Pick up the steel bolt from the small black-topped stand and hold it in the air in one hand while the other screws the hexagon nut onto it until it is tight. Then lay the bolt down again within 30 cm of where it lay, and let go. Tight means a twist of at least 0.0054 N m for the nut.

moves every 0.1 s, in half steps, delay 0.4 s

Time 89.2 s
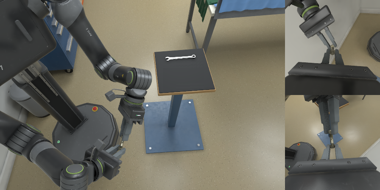C559 R471669296542572556586489450016e388652302 L474660302470569434464556575016e449661385

hold
hold
hold
L496498502500500500500
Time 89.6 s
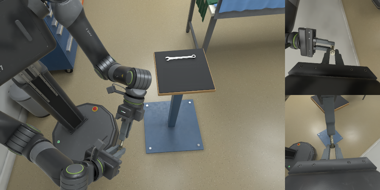C559 R471669296542571556586489450016e388652302 L474660302471570434543571556016e449661385

hold
hold
hold
L497498499514466531500
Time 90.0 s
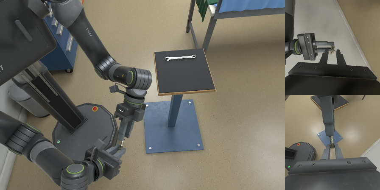C559 R471669296542571556586489450016e388652302 L474660302470569435551570551025e449660385

L497498499529432564500
L498498501534422573500
L498500501535422574500
L498498501535422574500
L498498501535422574500
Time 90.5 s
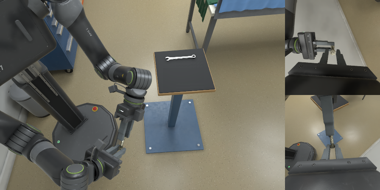C559 R471669296542571556586489450016e388652302 L474660302470569434538572559025e449660385

L496498502534422573500
L496498502534422573500
L496498500535420574500
L498500501535420574500
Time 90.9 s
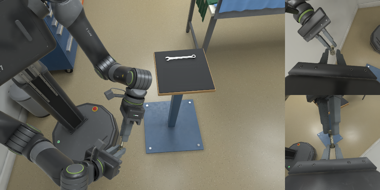C559 R471669296542571556586489450016e388652302 L474660302470570435458552574025e450660385

L498498501534422573500
L498498501535422574500
L497498499535422574500
L498500501534420573500
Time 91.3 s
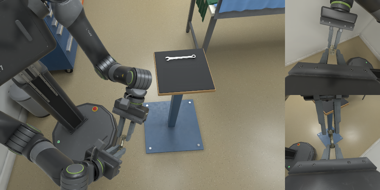C559 R471669296542571556586489450016e388652302 L473660302470570435407495537025e449660385

L496498502534420573500
L496498502535422574500
L497498499535422574500
L497498499535422574500
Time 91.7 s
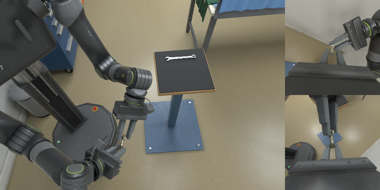C559 R471669296542571556586489450016e388652302 L474660302469569435423441474025e450660385

L498498501535422574500
L498498501535422574500
L498498501534422573500
L496498502535420574500
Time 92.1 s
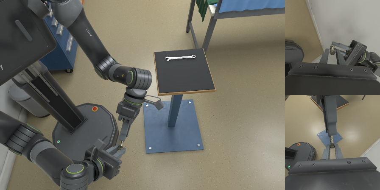C559 R471669296542571556586489450016e388652302 L474660302470569435494430429025e449660385

L496500502535422574500
L497500499532428569475
L497498499520456542500
L498498501507484514500
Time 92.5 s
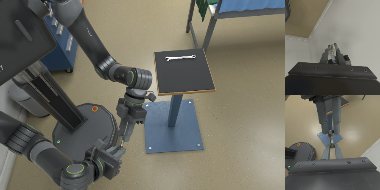C559 R471669296542571556586489450016e388652302 L474660302470569434569468435025e450660385

hold
hold
hold
hold
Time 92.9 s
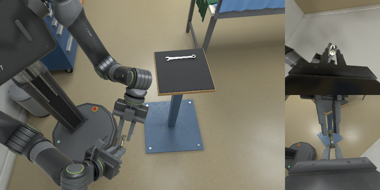C559 R471669296542571556586489450016e388652302 L474660302470569434595518476025e449661385

hold
L496498500485534467500
L496498500471568436500
L496498502466578427500
L498498501465578426500
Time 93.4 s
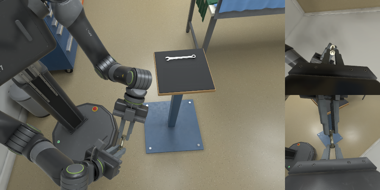C559 R471669296542571556586489450016e388652302 L474660302470569434595520477016e449660385

L498498501465578426500
L498498501465578426500
L497498499464580426500
L496498500464580426500
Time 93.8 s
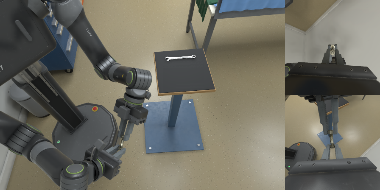C559 R471669296542572556586489450016e388652302 L474660302470570435571471436016e449660385

L496498502465578426500
L496498502465578426500
L497498499465578426500
L497498499464580426500
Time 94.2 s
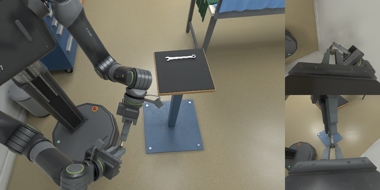C559 R471669296542572556586489450016e388652302 L474660302470569435497431428016e449660385

L497498499464580426500
L498498501465578426500
L496496502465578426500
L496498500465580428500
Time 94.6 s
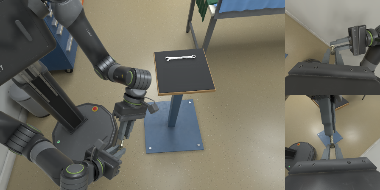C559 R471669296542572556586489450016e388652302 L474660302470570435425441471016e449661385

L496498500465580428500
L497498499465578426500
L497498499465578426500
L496498500466580427500
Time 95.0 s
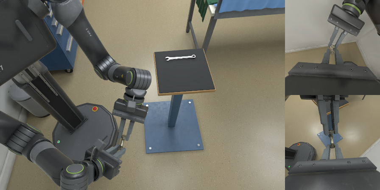C559 R471669296542571556586489450016e388652302 L474660302471570435406493535016e449661385

L496498502465580426500
L496498502464580426500
L496498502466580427500
L496498500468574431510
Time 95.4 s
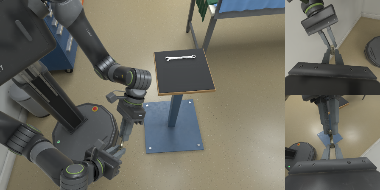C559 R471669296542571556586489450016e388652301 L474660302471570435454550574016e449661385

L496498500480546458509
L496498500493516488500
hold
hold
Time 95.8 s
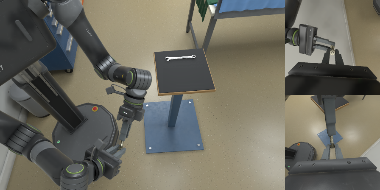C559 R471669296542571556586489450016e388652302 L474660302470570435535572560016e449661385

L498498501
hold
hold
hold
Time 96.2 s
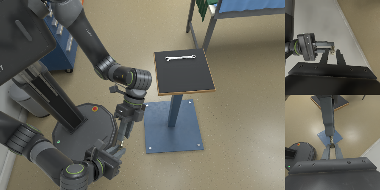C559 R471669296542571556586489450016e388652302 L473660302470569435551570550025e449661385

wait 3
L498498501514466531500
L498498501530432561500
L496500502534422573500
L496498502535422574500
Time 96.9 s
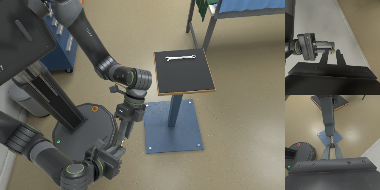C559 R471669296542571556586489450016e388652302 L473660302469569435550570551025e449660385

L498498501535422574500
L498498501535422574500
L498500501535422574500
L498498501534420573500
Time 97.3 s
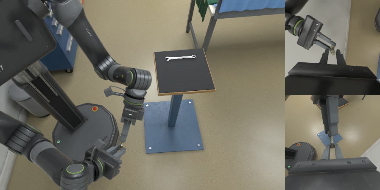C559 R471669296542571556586489450016e388652302 L473660302470569434487565575025e449661385

L498498501534420573500
L496498502535422574500
L498498501535422574500
L498498501534422573500
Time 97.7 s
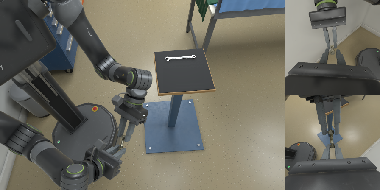C559 R471669296542571556586489450016e388652302 L474660302470569435420518557025e450660385

L498498501534422573500
L496498502535422574500
L497498499535420574500
L497498499535420574500
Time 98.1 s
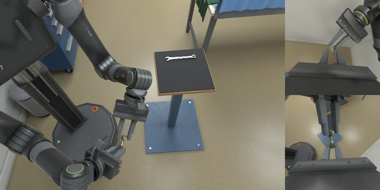C559 R471669296542571556586489450016e388652302 L474660302470569435409458498025e450660385

L496498502535422574500
L498500501535422574500
L498500501535422574500
L498498501534422573500
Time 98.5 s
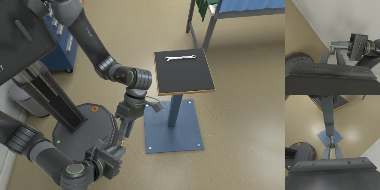C559 R471669296542571556586489450016e388652302 L474660302470569434464428441025e449660385

L498498501534422573500
L496498502535422574500
L496498502535422574500
L498498501532428569475
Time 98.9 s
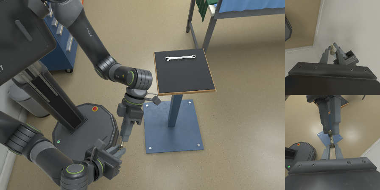C559 R471669296542571556586489450016e388652302 L474660302470569434544449426025e450660386

L498498501521454543500
hold
hold
hold
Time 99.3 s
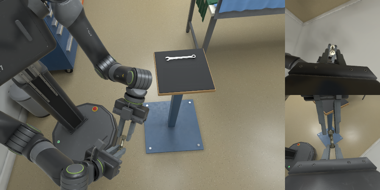C559 R471669296542571556586489450016e388652302 L474660303470569434593506463025e449661386

L497498499500500500500
hold
hold
L498498501485534467500
